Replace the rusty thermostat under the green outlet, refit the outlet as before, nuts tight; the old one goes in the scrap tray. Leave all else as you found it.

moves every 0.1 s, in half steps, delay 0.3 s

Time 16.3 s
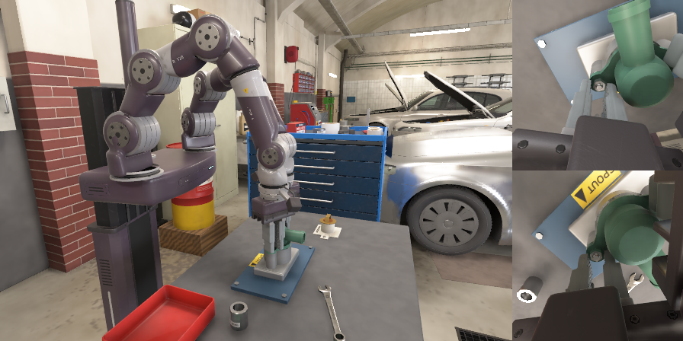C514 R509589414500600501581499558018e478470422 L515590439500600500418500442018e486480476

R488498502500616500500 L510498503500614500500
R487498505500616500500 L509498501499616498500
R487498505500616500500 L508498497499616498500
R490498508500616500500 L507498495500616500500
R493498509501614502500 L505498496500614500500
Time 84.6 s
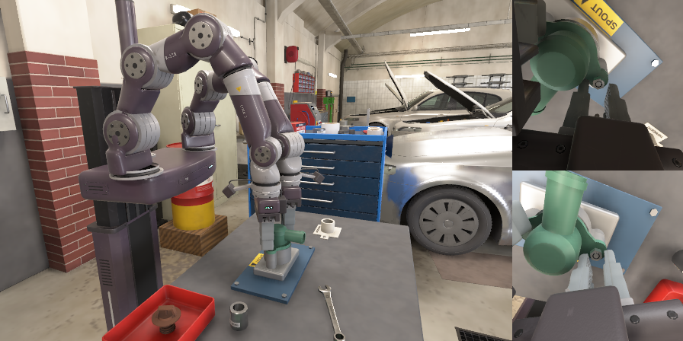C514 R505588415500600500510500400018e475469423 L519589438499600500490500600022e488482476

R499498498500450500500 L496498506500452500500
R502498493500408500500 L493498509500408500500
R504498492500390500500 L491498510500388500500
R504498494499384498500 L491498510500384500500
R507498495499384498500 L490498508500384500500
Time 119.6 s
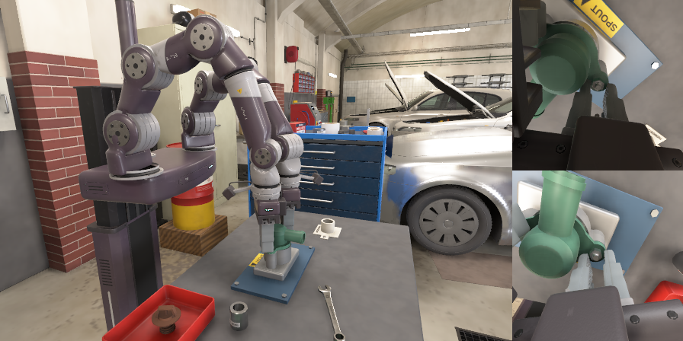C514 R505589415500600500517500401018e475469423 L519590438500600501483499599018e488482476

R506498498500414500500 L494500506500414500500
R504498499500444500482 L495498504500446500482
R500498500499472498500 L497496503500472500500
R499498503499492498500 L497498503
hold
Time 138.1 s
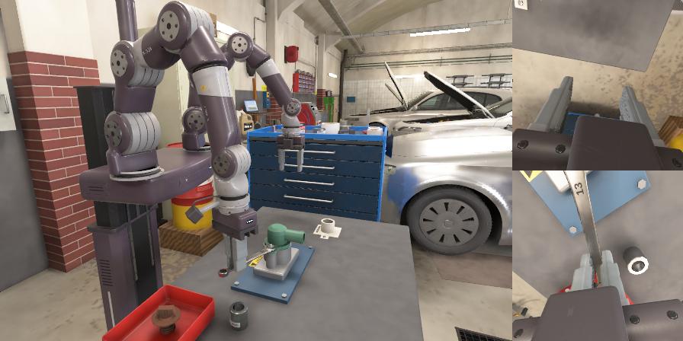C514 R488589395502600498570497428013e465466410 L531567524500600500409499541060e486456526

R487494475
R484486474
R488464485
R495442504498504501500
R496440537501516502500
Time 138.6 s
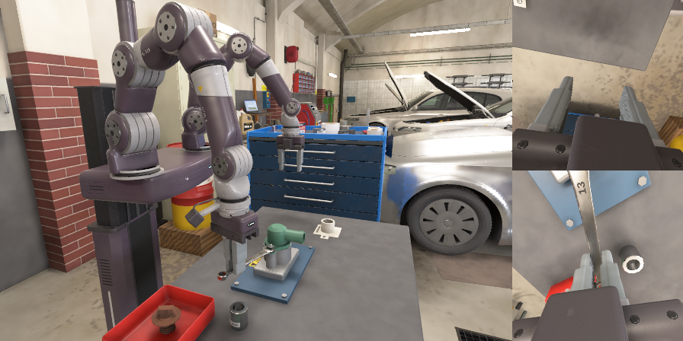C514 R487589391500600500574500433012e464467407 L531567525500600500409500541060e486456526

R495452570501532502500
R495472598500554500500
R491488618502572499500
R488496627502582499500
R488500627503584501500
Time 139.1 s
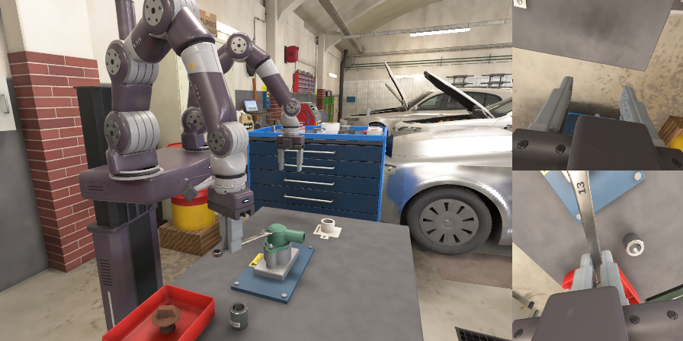C514 R486577397499600499566500425012e458458414 L531567525500600500409500541060e486456526

R490502627504582499500
R491508622504574499500
R490524601504556499500
R492540573503538501500
R495550540503520501500
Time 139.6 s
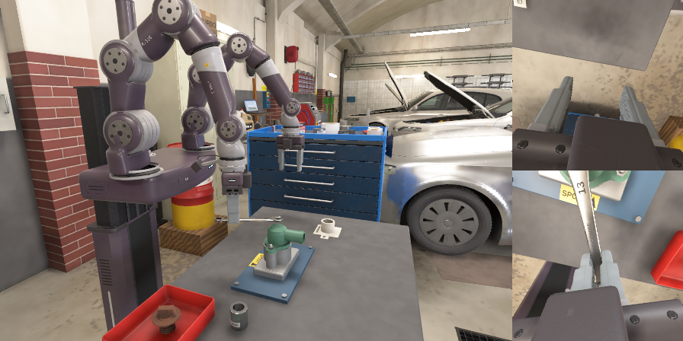C514 R485576430500600499498499400012e457455433 L531567525500600500409500541060e486456526

R498552513
R503536501
R508516497
R508504497
R508502499
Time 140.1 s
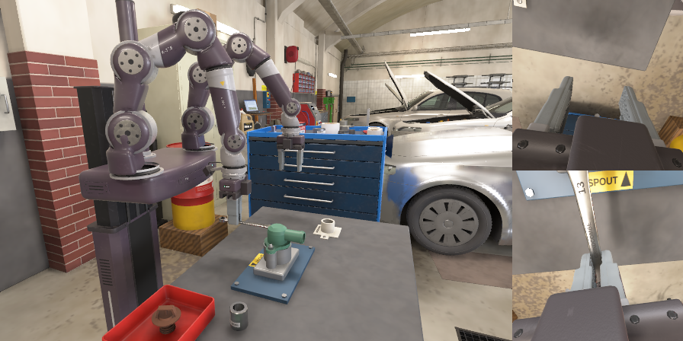C514 R484586446499600500468499405012e465462443 L531567525500600500409500541060e486456526

R510502503499504498500
R511502507500506500500
R511500507500506500500
R511500507500506500500
R514500510502510499500
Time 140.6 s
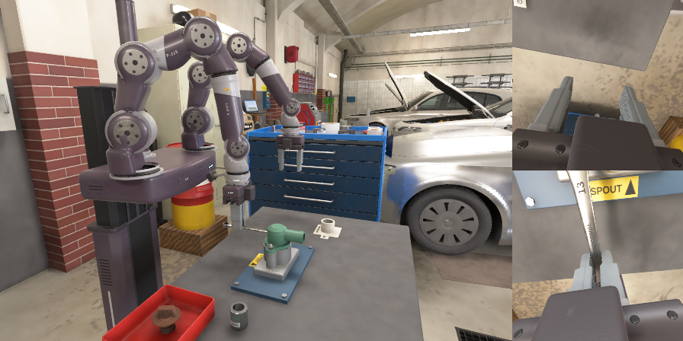C514 R487589446500600500467500406012e468465443 L531567525500600500409500541060e486456526

R517500513502514499500
hold
hold
R496498501
R496498501500500500500
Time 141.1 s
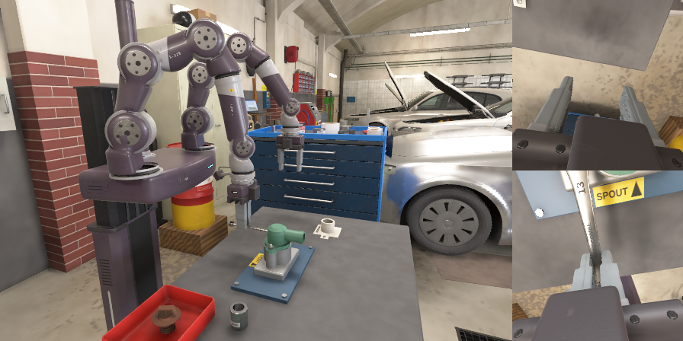C514 R490589449500600500458500409012e470466445 L531567525500600500409500541060e486456526

hold
hold
R507498512500512500500
R515498524500526500500
R520498531502534499500
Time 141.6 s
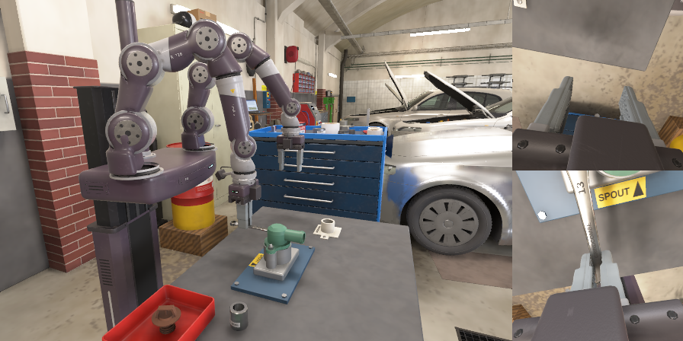C514 R491589449500600500456500410012e470466445 L531567525500600500409500541060e486456526

R524498532501538497500
R529500532501542497500
R533498533501544497500
R539498531501546497500
R544498529503550497500
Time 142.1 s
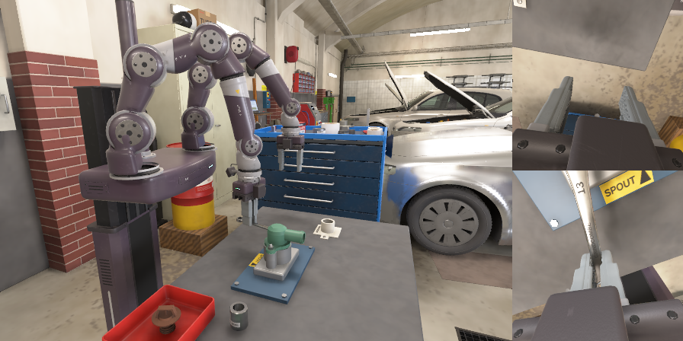C514 R495589455499600499435499424012e471467449 L531567525500600500409500541060e486456526

R550500527502552495500
R552500522501554496500
R557498516501554497500
R559498511502554495500
R561498504502556495500
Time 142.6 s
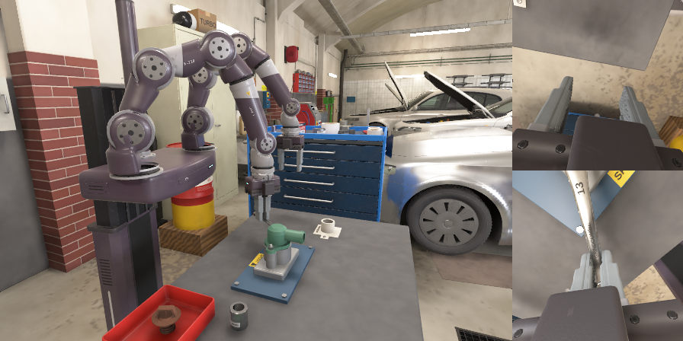C514 R505589463499600500408499460012e475470453 L531567525500600500409500541060e486456526

R561498499501556496500
R561500491501554496500
R560500485500554494500
R558500479500552494500
R554500474499552496500
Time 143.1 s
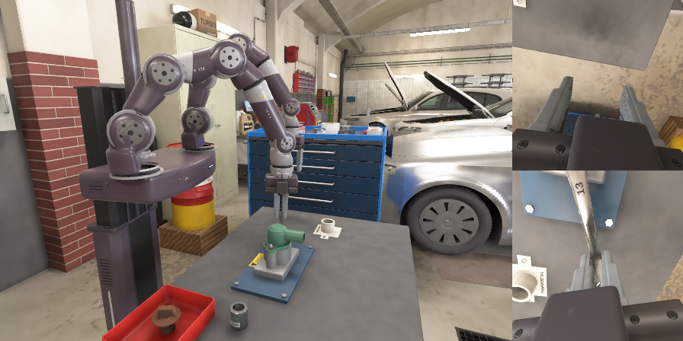C514 R519589466498600500401498510012e481476454 L531567526500600500409500541060e486456526

R551500469499550496500
R547500466498546494500
R542500464498544494500
R538500463498542494500
R533500463498538494500
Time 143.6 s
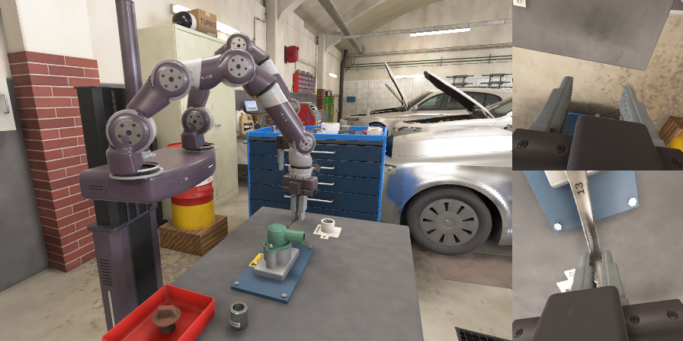C514 R532589461498600501416498555012e487481450 L531567526500600500409500541060e486456526

R528500465499532496500
R520498472499520496500
hold
hold
hold
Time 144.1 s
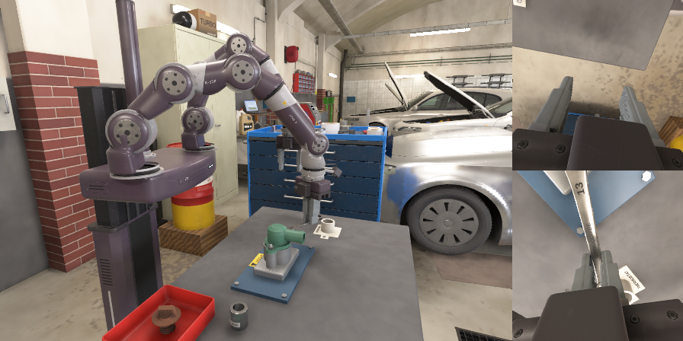C514 R540589455498600501440498580012e491485446 L531567526500600500409500541060e486456526

R499498496499494496500
R493498505499486496500
R497498514499486496500
R507496519
R514492522499496498500
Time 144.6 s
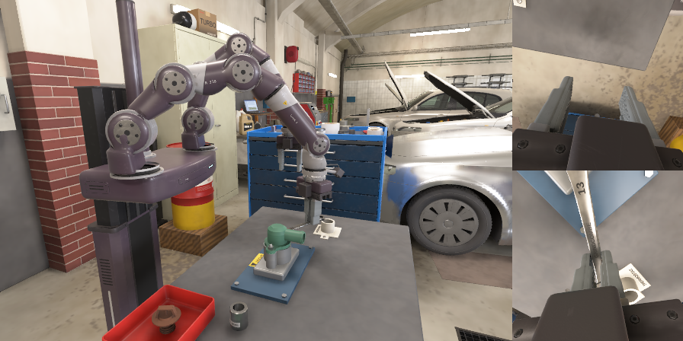C514 R540589454499600501441499581012e491485446 L531567525500600500409500541060e486456526

R514490527500494500500
R492492531500478500500
R465496534500460500500
R441496538502444499500
R426496537502436499500
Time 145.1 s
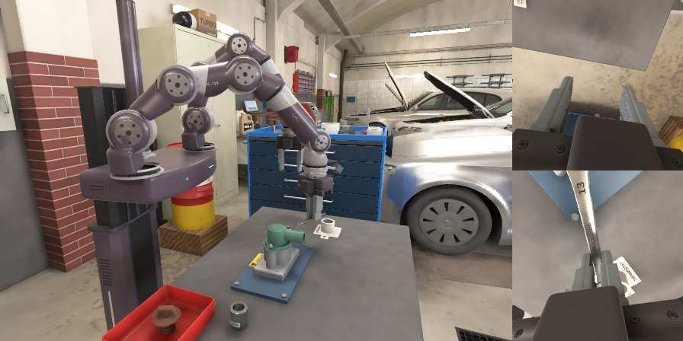C514 R542588460500600500435500576012e491486449 L531568525500600500409500541060e486456526

R417498530500430500500
R411498519501426502500
R411498507501428502500
R416498496501432502500
R428498490499440503500
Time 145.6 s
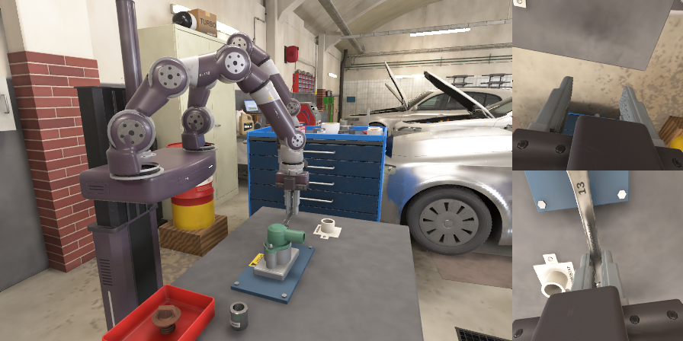C514 R525588471501600500404501527012e483478456 L531567525500600500409500541060e486456526

R441498485499452503500
R469500484500472500500
R493504486
R505504490
R505502490
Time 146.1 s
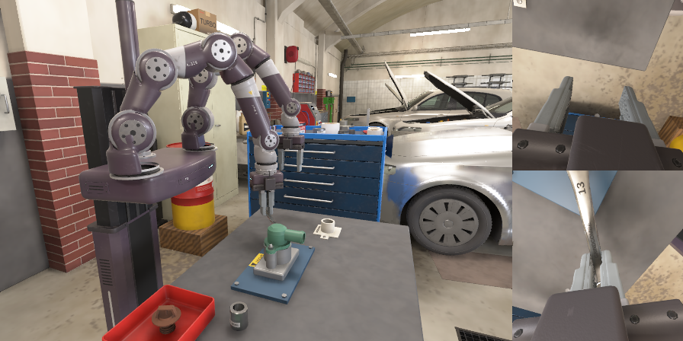C514 R506588470500600500404500473012e474471457 L531567525500600500409500541060e486456526

R507500491500504500500
R510500492500508500500
R514500491499506498500
R514500486499506498500
R518500485500510500500
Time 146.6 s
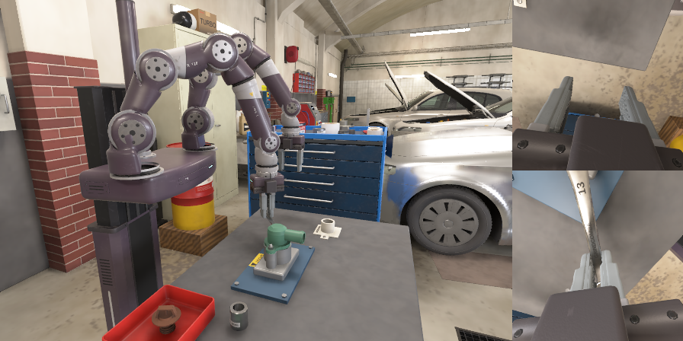C514 R508589467500600501403500474012e475471455 L531567526500600500409500541060e486456526

R522500484497512499500
hold
R505500492499502498500
hold
hold
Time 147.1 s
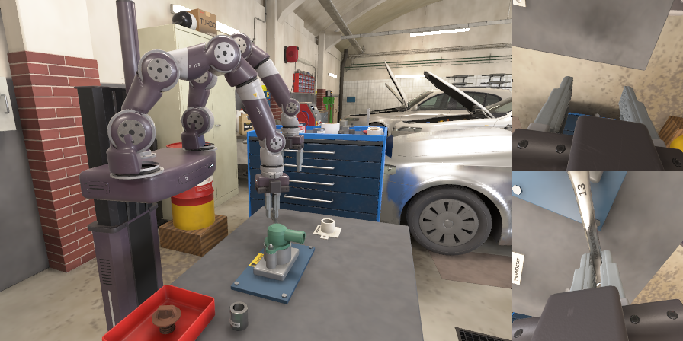C514 R512589466500600500401500483012e477472454 L531567525500600500409500541060e486456526

hold
hold
R514498497500508500500
R529498498500520500500
R538498499499528498500
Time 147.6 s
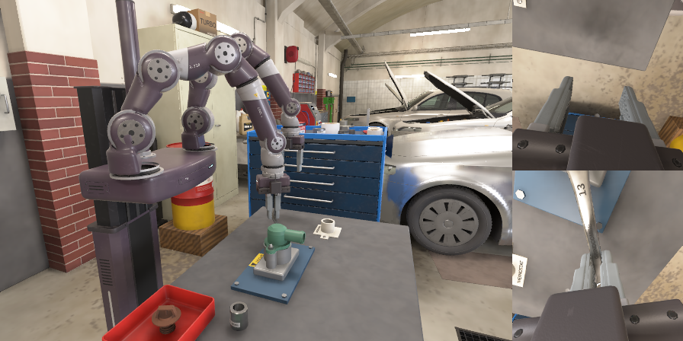C514 R512589466500600500401500484012e477473454 L531567525500600500409500541060e486456526

R549498499501538496500
R560498495500546494500
R563498492500548494500
R563498486500548494500
R559498481499546492500
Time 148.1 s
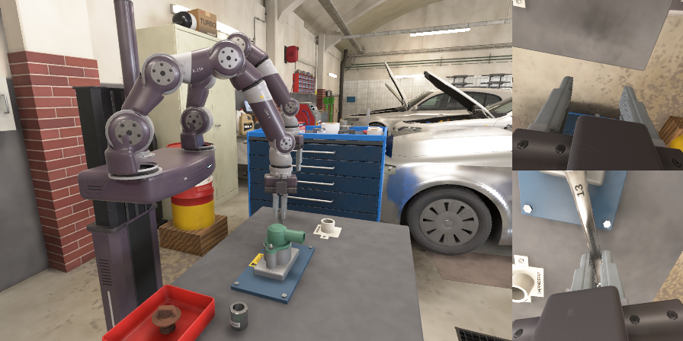C514 R519589465497600500401497512012e482477454 L530567526500600500409500541060e486456526

R552498479499540492500
R546498479499534492500
R534498481499520492500
R525498487499510492500
hold
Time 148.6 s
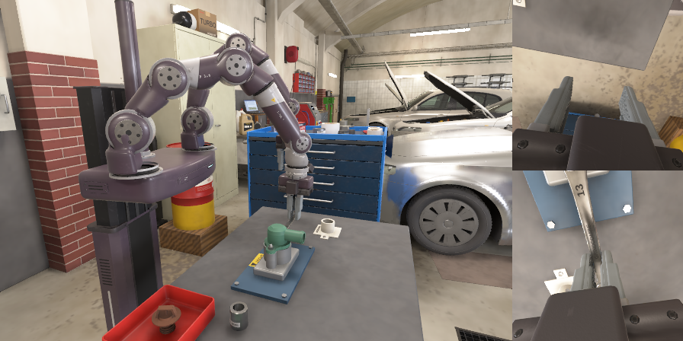C514 R529589463497600500410497544012e486480452 L531567526500600500409500541060e486456526

hold
R528498484500514494500
R534498477498524494500
R539498473498530494500
R540498469497532492500
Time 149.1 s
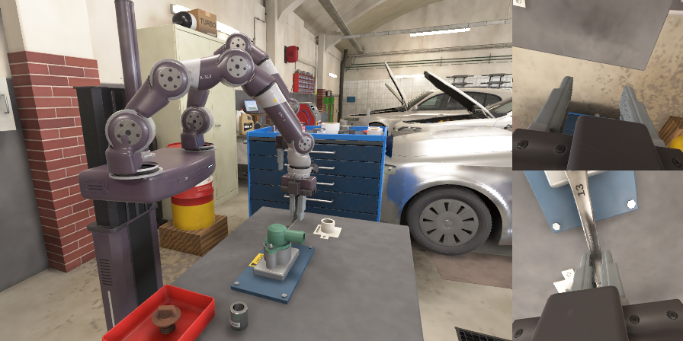C514 R530589462498600500413498549012e487481451 L531567526500600500409500541060e486456526

R537498467497530492500
R533498469498528494500
R527498473498518494500
hold
hold
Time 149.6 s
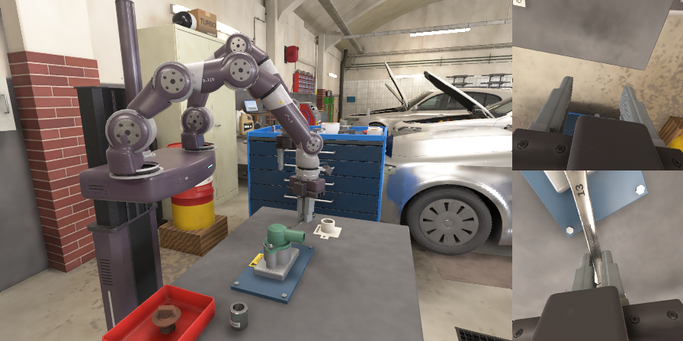C514 R536589458497600501428497569012e489483448 L531567526500600500409500541060e486456526

hold
R507498491495492493500
R495498504495480493500
R496498512496484495500
R501496521499490498500
